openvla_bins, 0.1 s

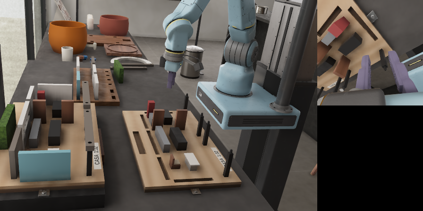R 40 -73 1143, -12 91 39, 25 -36 90, 29. Base. Camera 508, 11 -91 -40

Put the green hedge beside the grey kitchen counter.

118 121 142 127 140 133 104 128 128 128
